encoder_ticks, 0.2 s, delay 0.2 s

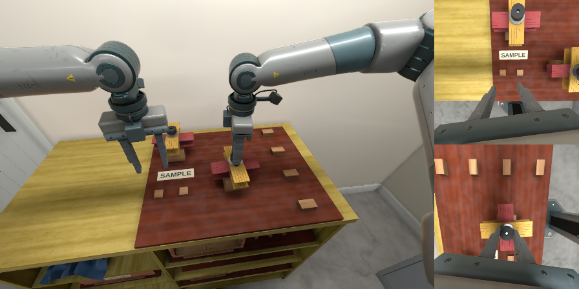R joints 113 32 -108 117 -75 77 -2, 519 -122 153, 0 1 -100, -99 14 0, 36. L joints 106 35 -91 122 -75 90 -85, 480 123 190, 0 1 -100, 13 -99 0, 59. Torso joints 697. Base. Camera 139 -11 559, 73 -10 -67, -13 -99 0
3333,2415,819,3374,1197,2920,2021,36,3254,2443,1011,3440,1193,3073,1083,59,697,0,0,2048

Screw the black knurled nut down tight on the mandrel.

3393,2394,743,3373,1231,2862,2692,31,3256,2443,1012,3439,1195,3074,1083,59,696,0,0,2048
